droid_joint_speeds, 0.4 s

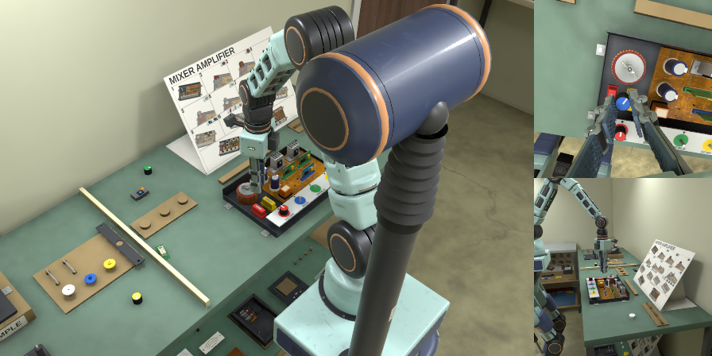R joints 15 26 -5 115 3 39 -48, 444 -140 948, 0 0 -100, 45 -89 0, 21. Torso joints 397. Base. Camera -273 573 1904, 51 -53 -68, -72 -70 1

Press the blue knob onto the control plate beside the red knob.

[0.59, -0.16, 0.14, 0.31, -0.10, -0.17, -1.16, 1.00, 0.000, 0.000, 0.000, 0.000]
